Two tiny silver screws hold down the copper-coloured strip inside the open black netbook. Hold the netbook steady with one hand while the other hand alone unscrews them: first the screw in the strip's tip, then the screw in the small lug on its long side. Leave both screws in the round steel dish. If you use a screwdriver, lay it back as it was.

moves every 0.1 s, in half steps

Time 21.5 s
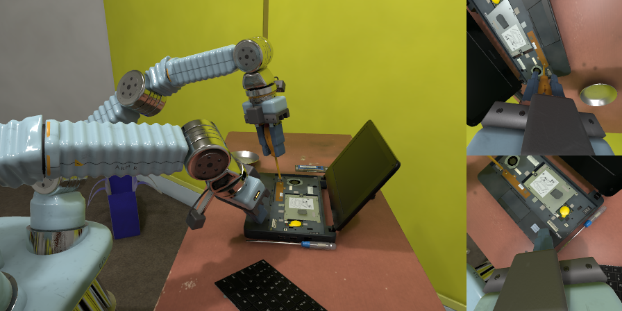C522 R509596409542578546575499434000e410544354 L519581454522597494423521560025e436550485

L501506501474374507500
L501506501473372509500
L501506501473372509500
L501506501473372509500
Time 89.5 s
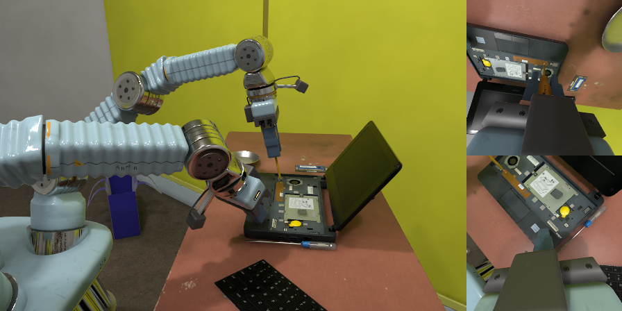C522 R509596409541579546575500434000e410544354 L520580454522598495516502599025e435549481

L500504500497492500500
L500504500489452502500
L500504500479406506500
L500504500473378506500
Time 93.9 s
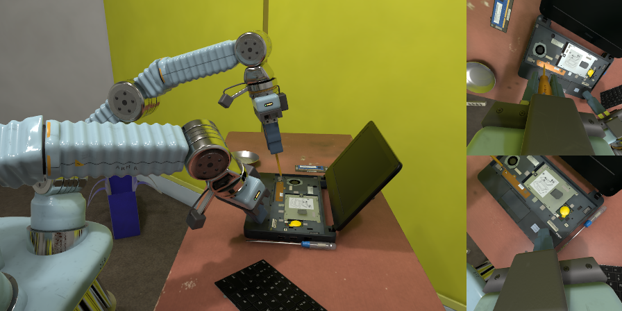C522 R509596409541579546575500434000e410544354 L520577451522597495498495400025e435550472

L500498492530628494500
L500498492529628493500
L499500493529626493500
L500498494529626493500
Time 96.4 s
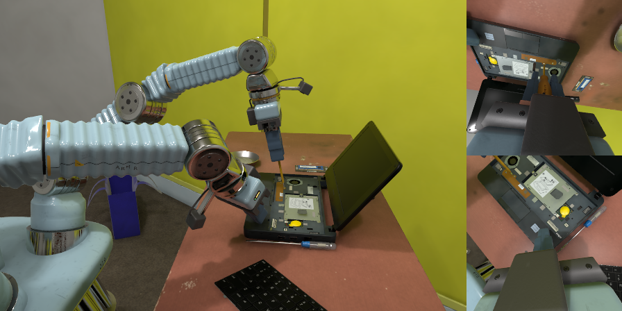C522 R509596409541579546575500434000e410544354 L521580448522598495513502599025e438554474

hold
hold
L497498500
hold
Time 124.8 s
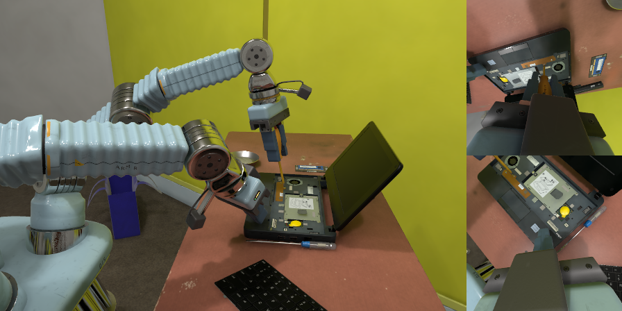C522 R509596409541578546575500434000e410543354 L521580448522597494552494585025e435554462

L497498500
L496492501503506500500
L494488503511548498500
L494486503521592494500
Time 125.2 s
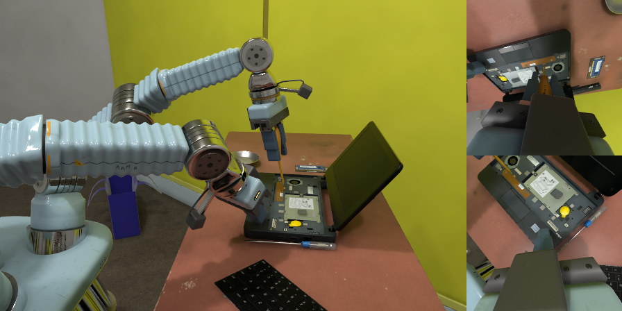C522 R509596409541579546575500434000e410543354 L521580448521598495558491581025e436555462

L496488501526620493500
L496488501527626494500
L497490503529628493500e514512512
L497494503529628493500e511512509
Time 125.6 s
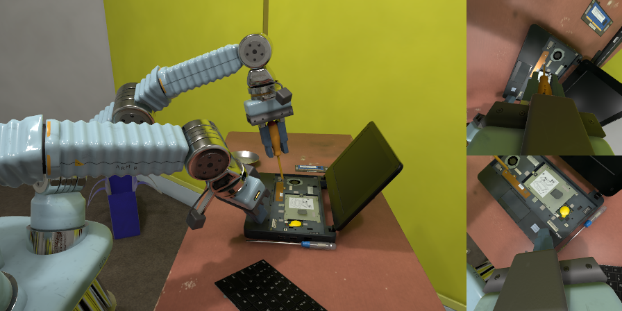C522 R509596409541579546575500434000e410543354 L520578448522597495597479509025e437555464

L497496500529628493500
L497496500527626494500
L499496501529628493500
L497498503529628493500
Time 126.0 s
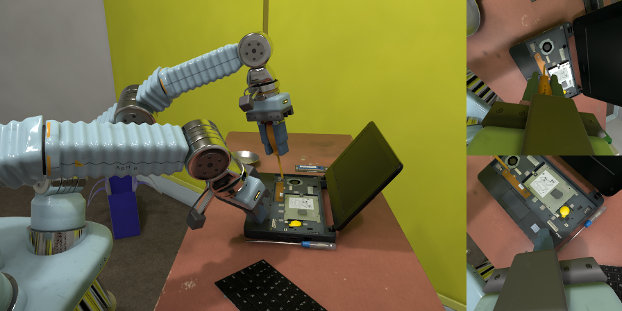C522 R509596409541579546575500434000e410544354 L520578448522597495567481428025e437556465

L497498500529626493500
L497498500529626493500
L497498500529628493500
L496496501529628493500
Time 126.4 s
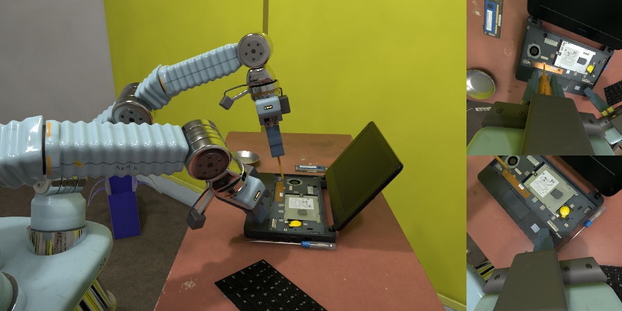C522 R509596409541579546575500434000e410544354 L520578448522597495498495400025e437555466

L497498503529626493500
L499498501529626493500
L499498501529628493500
L497498500529626493500
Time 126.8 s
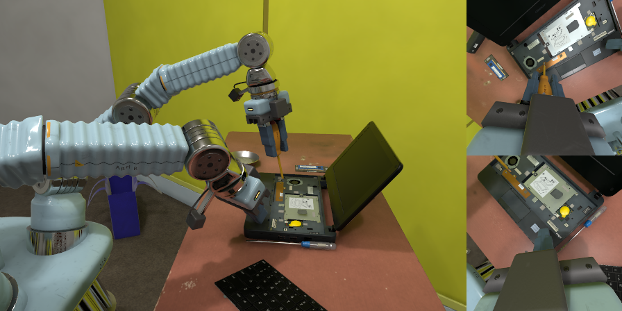C522 R509596409541579546575500434000e410544354 L520577448522597494417516447025e437555467

L497496500529628493500
L497498500529626493500e503502497
L499500501529626493500
L499498501529628493500
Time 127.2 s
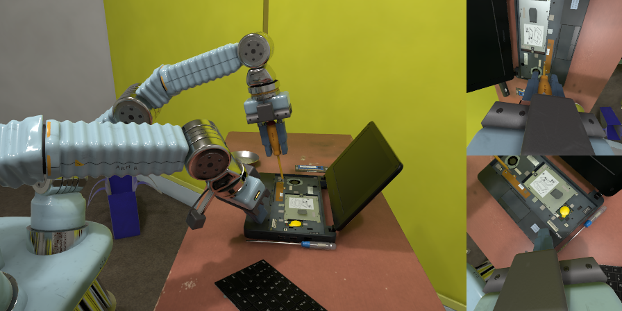C522 R509596409541579546575500434000e410544354 L520578448522597494405522521025e437555467

L499500501529628493500
L499502501529626493500
L497500500529626493500
L499502501526620493500
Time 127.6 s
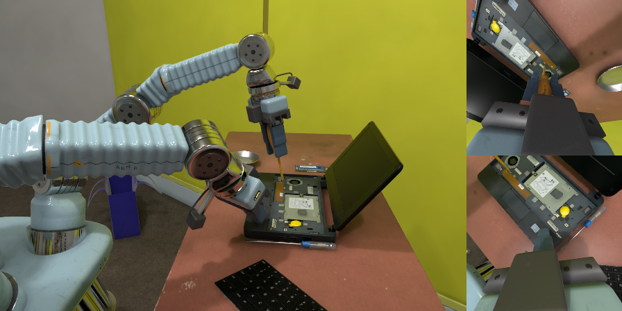C522 R509596409541579546575500434000e410544354 L520578448521598495457514589025e437555468

L499500501517580495500
hold
L497498500501506499500
hold
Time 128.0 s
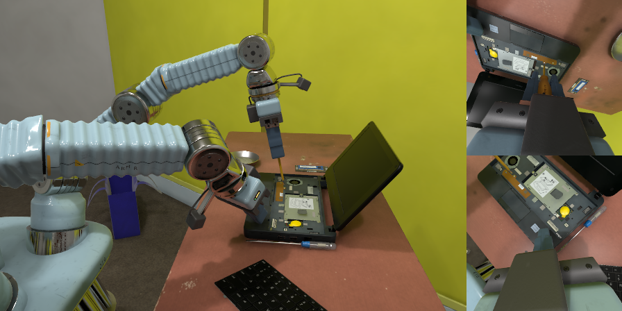C522 R509596409541579546575500434000e410544354 L521578448522597495502505600025e437554468

hold
L499496501500500500500
hold
hold
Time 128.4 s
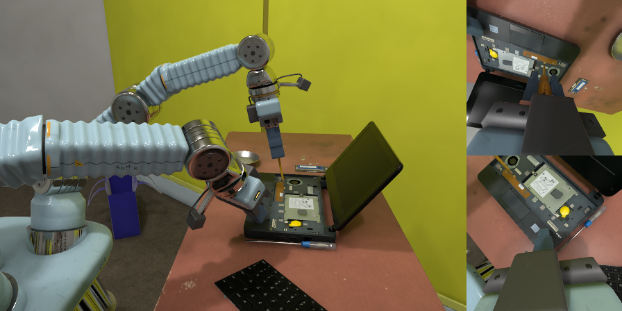C522 R509596409541579546575500434000e410544354 L521578448522597495502505600025e437554468

hold
L497498503
hold
L497500503
L499502501
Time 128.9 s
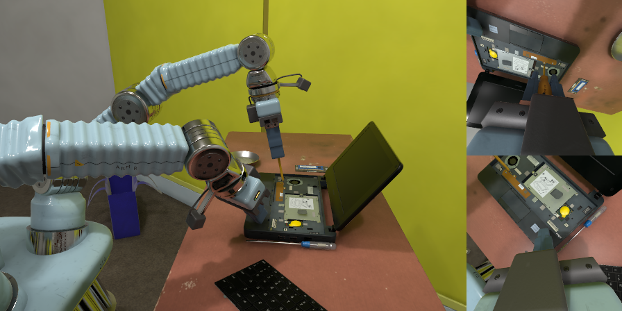C522 R509596409541579546575500434000e410544354 L521579448522597495502505600025e437553469

L499504501
L499506501
hold
hold
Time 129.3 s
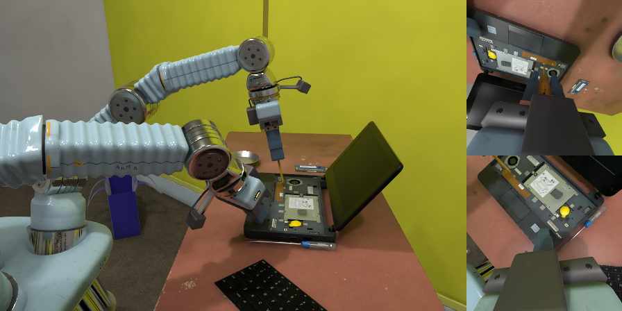C522 R509596409541579546575500434000e410544354 L521580448522597495502505600025e435552469

hold
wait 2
L500498500
hold
L500500500
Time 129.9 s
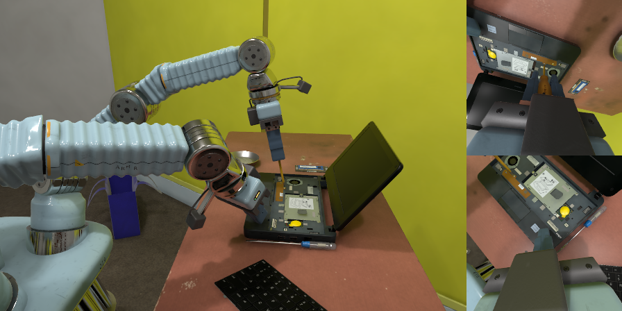C522 R509596409541579546575500434000e410544354 L521580448522597495502505600025e436553469

L499502501
L499502501
L499500501
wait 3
L499502501
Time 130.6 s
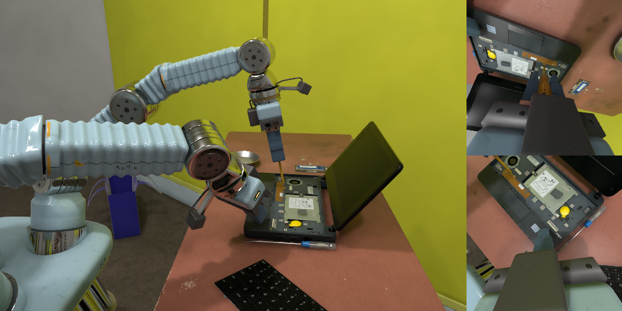C522 R509596409541578546575500434000e410544354 L521580448522597494502505600025e436553469

L500504500499492501500
L500504500490452504500
L500504500480406505500
L500504500473378506500
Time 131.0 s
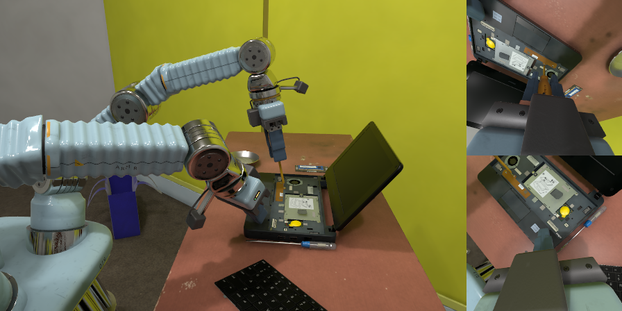C522 R509596409541578546575499434000e410544354 L521580448522598495483509598025e436553468

L500504500471372507500
L501504501471370507500
L500504500471370507500e498504486
L500504500471372507500
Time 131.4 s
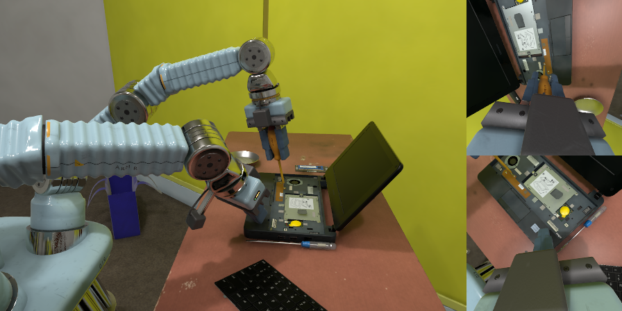C522 R509596409541578546575499434000e410544354 L521580448522597494410522537025e435553467

L500504500471370507500
L500506500471370507500
L500506500471370507500
L500504500471370507500
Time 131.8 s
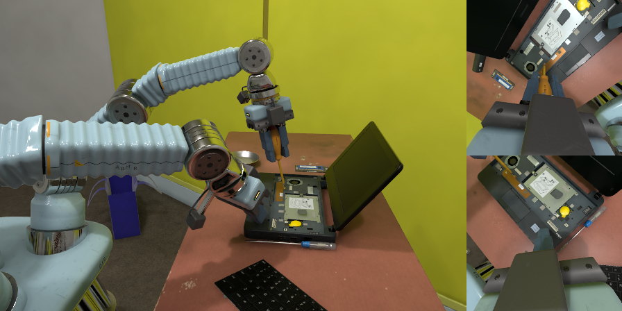C522 R509596409542578546575499434000e410544354 L521580448522597495414517452025e435552466

L500504500470370509500
L500504500471370507500
L500506500471370507500
L500506500471370507500
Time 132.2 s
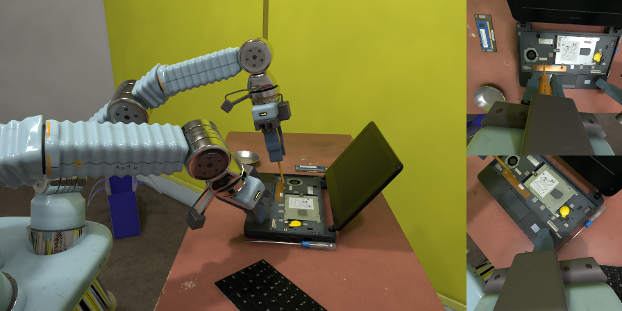C522 R509596409541578546575500434000e410544354 L521580448522597495483499402025e435553464

L501506501470370509500e500510489
L501506501470370509500
L500504500471370507500
L500506500471370507500
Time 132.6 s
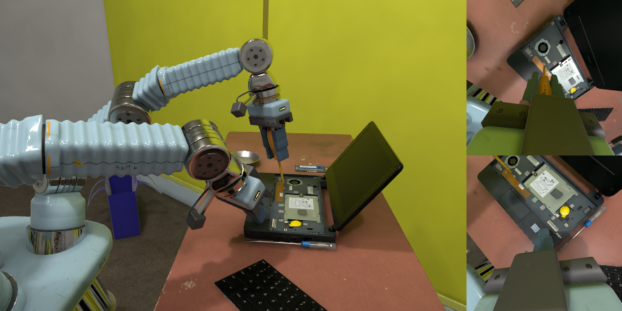C522 R509596409541578546575499434000e410543354 L521580448522597495565481426025e435554463

L500506500471370507500
L500506500471370507500
L500506500471370507500
L500506500471370507500
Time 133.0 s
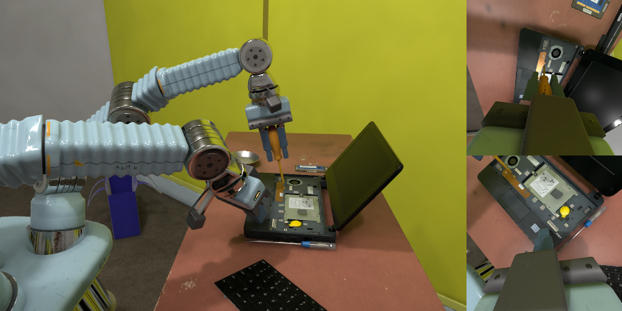C522 R509596409541578546575500434000e410543354 L521580448522597495597478506025e435554462

L500506503471372507500
L501506501470370509500
L501506501473378509500e506516495
L500506500483418505500
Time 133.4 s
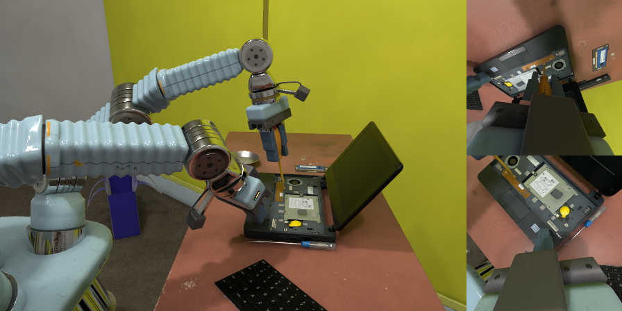C522 R509596409541578546575499434000e410543354 L521580448522597494559492580025e435555461

L499504501493462501500
L499498501
L497492503501506501500
L496488501511548498500
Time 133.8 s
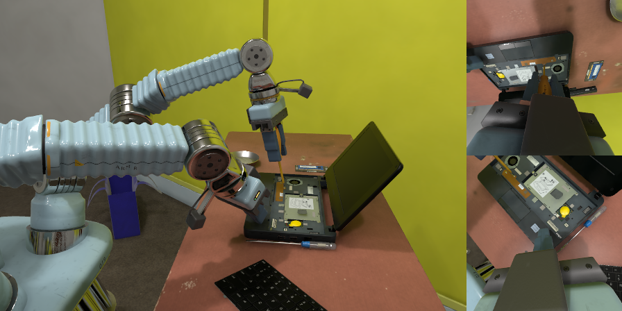C522 R509596409541578546575500434000e410543354 L521580448522597495546495589025e435555461

L496486501521594494500
L494486500527622494500
L496488504529626493500
L496490501529628493500
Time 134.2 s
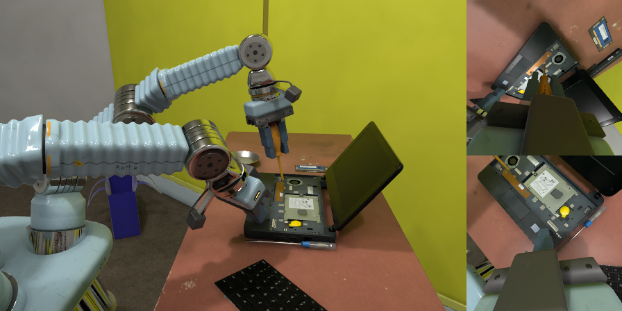C522 R509596409541579546575500434000e410543354 L520578448522598495588483544025e436555463

L496492501529628493500
L499496501530626494500e514516509
L497496503527628494500
L497498500527626494500
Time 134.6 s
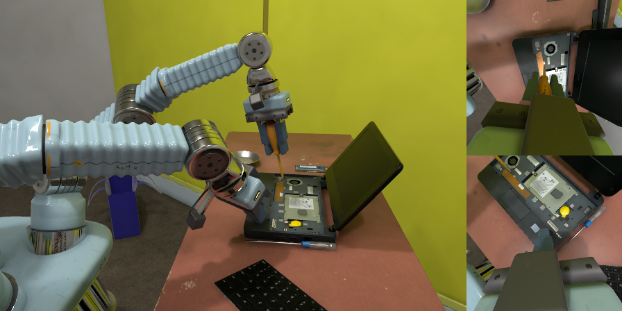C522 R509596409541579546575500434000e410544354 L520577448522597495583479448025e437556464

L497496500529628493500
L497498500529628493500
L497498503529628493500
L497498503529628493500
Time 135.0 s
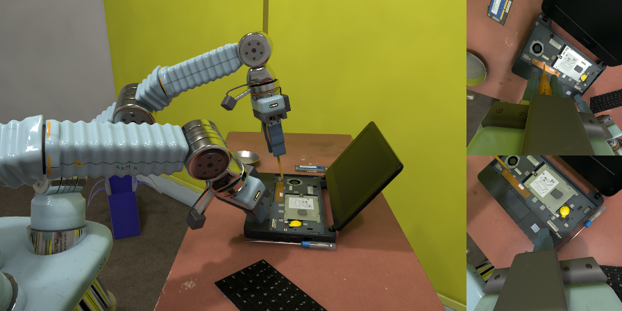C522 R509596409541579546575500434000e410544354 L520577448522597495511492401025e437555465

L497498500529626493500
L497498500529626493500
L499498501529626493500
L499496501529628493500
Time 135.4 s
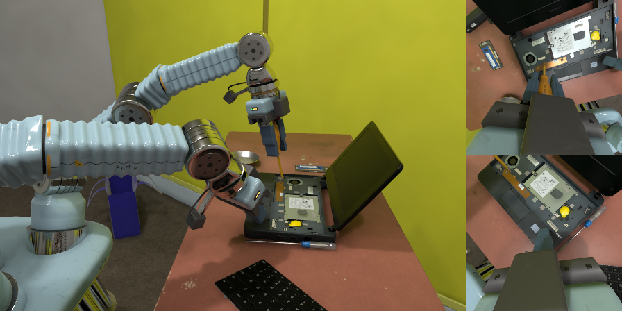C522 R509596409541579546575500434000e410544354 L520577448522597494432511428025e437555466

L499498501529628493500
L497498503529628493500
L497498500529628493500
L497498500529626493500e503506494
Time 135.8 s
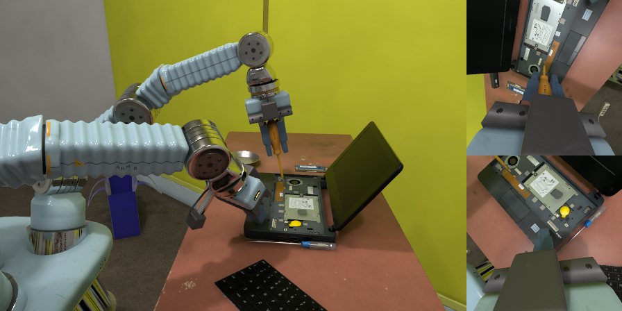C522 R509596409541579546575500434000e410544354 L520577448522597494402522497025e438555467

L499500501529628493500
L499500501529628493500
L499500501529628493500
L499500501529626493500
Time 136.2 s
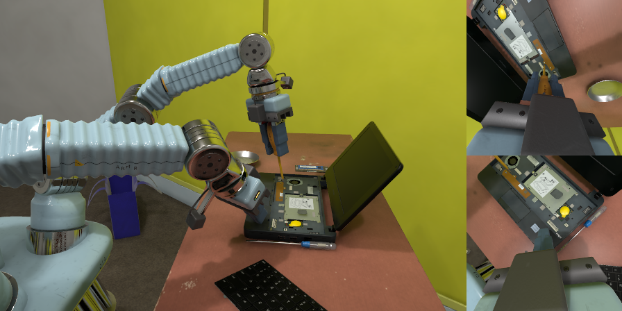C522 R509596409541579546575500434000e410543354 L521578448521598495446516583025e438556467

L499500501526620493500
L499502501517580495500
hold
hold
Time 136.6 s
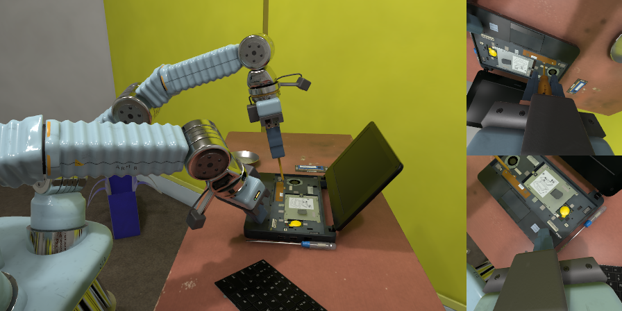C522 R509596409541579546575500434000e410543354 L521578448521598495500505600025e437554467

L497496500500500500500
hold
hold
hold
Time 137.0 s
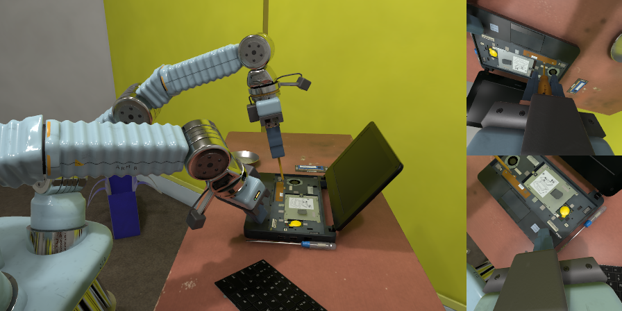C522 R509596409541579546575500434000e410543354 L521578448521598495500505600025e437555467

L499502501
L499504501
L499506501
L499504501
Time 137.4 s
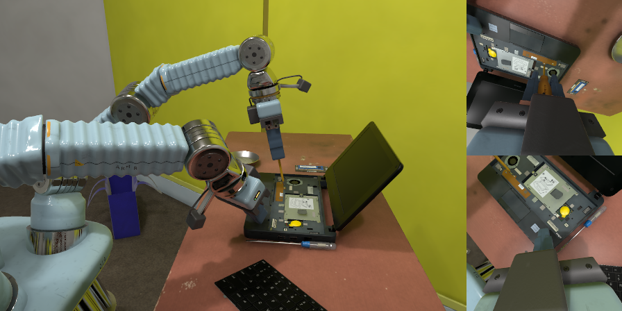C522 R509596409541579546575500434000e410543354 L521579448521598495500505600025e436554467

hold
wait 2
L499500501
hold
L499502501
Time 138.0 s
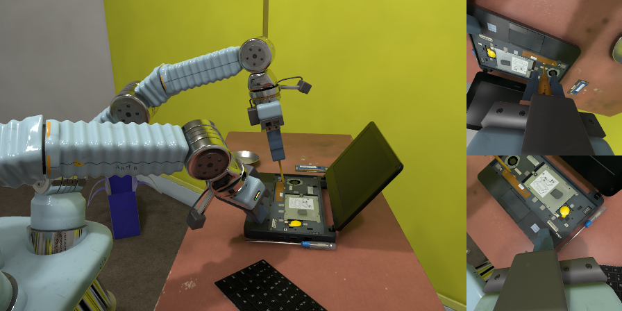C522 R509596409541579546575500434000e410543354 L521580448521598495500505600025e436553467

L499502501
L499502501
hold
hold
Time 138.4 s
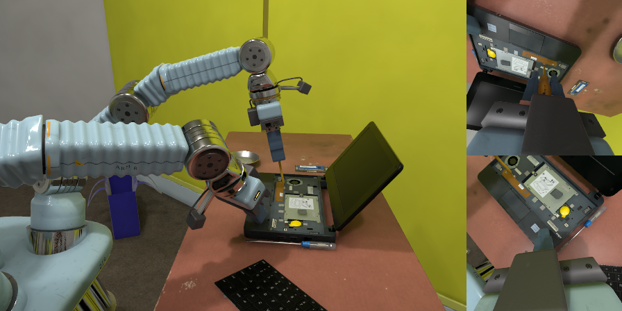C522 R509596409541578546575500434000e410543354 L521580448522597495500506600025e436553467

L499504501
L500506500499492501500
L500506500489452502500
L501506501479406506500
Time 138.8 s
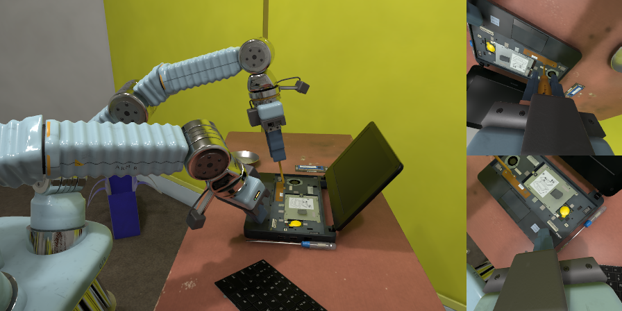C522 R509596409542578546575499434000e410544354 L521580448522597494481510598025e435553467

L501506501473378506500
L500506500471370507500
L500506500471370507500
L501506501471370507500e503512486
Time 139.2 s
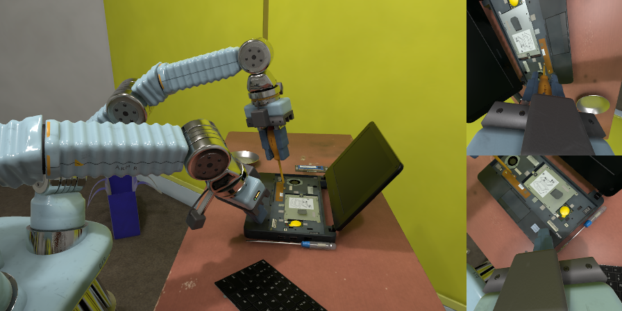C522 R509596409542578546575499434000e410544354 L521580448522597494414522546025e435552466

L501506501470370509500
L500506500471372507500
L500506500473370509500
L500506500473370509500
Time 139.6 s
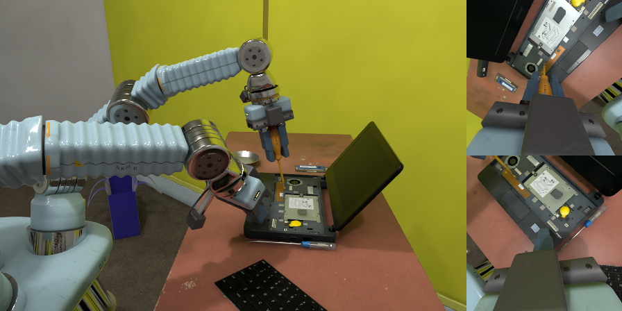C522 R509596409541578546575500434000e410544354 L521580448522597495411518459025e435553464

L501506501470370509500
L501506501471370507500
L500506500471370507500
L500506500471370507500
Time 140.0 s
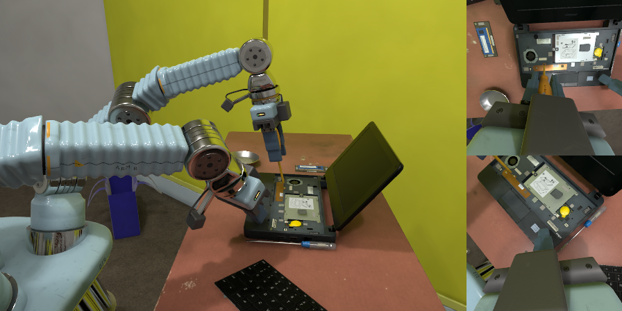C522 R509596409541578546575500434000e410544354 L521580448522597495464503407025e435554463

L501506501471370507500e498506486
L501506501470370509500
L500506500471370507500
L500506500471370507500
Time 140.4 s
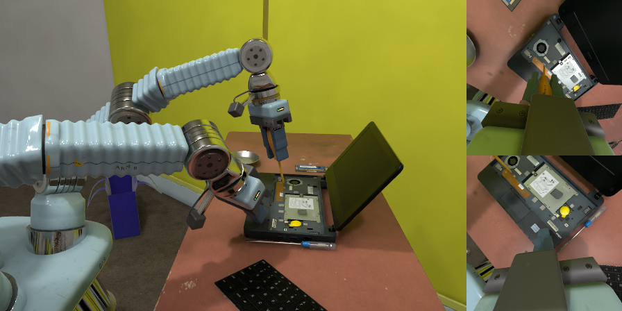C522 R509596409541578546575499434000e410543354 L521580448522597495558483420025e435554462

L500506500471370507500
L500506503470372509500
L500506503471372507500
L499506501471370507500
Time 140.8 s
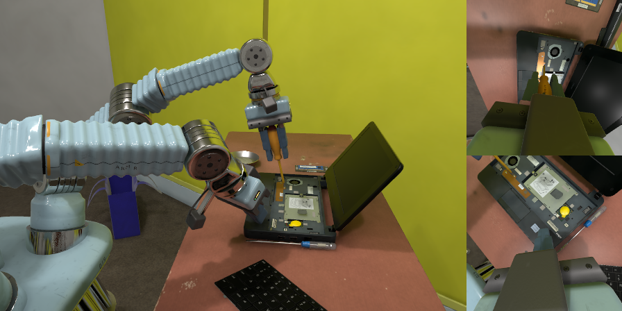C522 R509596409541578546575500434000e410544354 L521580448522597495597477496025e435554461

L500506500471370507500
L500506500470370509500e510516493
L500506500470370509500
L500506500473378509500
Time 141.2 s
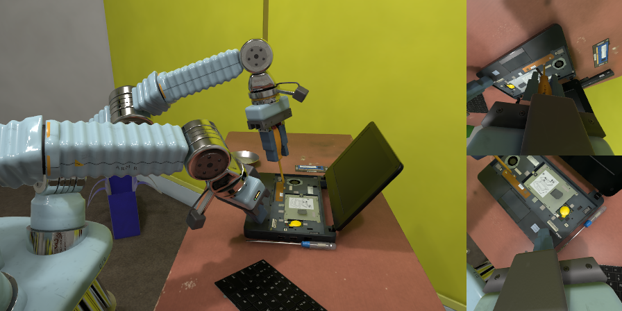C522 R509596409541578546575500434000e410544354 L521580448522597494564490576025e435556460

L500506500483420505500
L499506501493464504500
L499500501
L496492501
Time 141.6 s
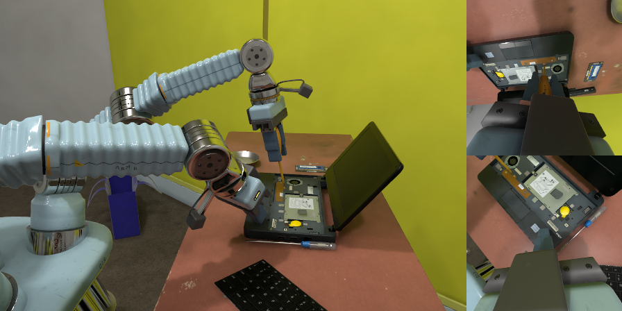C522 R509596409541578546575500434000e410544354 L521580448522597495543495590025e436556460

L494488503
L494484503
L494484503
L496486501
